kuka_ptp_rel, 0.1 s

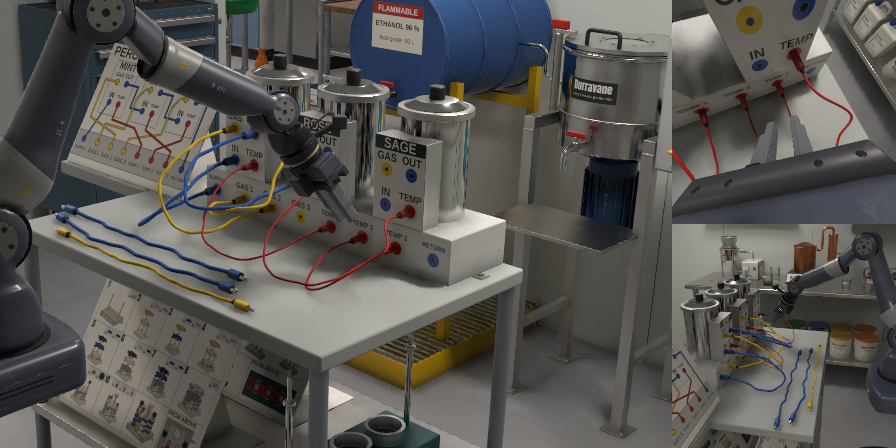R joints 19 34 83 -13 29 -3, 612 -213 119, 50 -29 -82, -17 -96 23, 21. Torso joints 489. Base. Camera -716 -1407 703, 70 64 -32, 68 -73 2

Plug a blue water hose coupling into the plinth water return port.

PTP_REL {A1 -1.06, A2 -0.61, A3 1.57, A4 -4.55, A5 0.74, A6 8.75}
GRIP(26.5)
